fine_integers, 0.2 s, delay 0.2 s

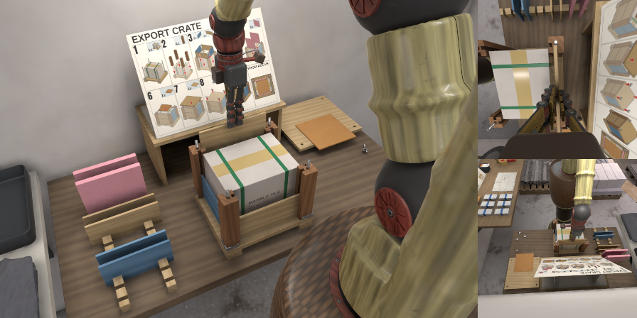R 631 -211 284, -3 1 -100, 96 -27 -3, 7. Base. Camera -40 346 917, 57 -48 -67, -67 -75 -3
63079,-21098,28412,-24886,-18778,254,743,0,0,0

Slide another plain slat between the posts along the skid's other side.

63361,-21240,20212,-23830,-17974,1649,600,-10,7,0
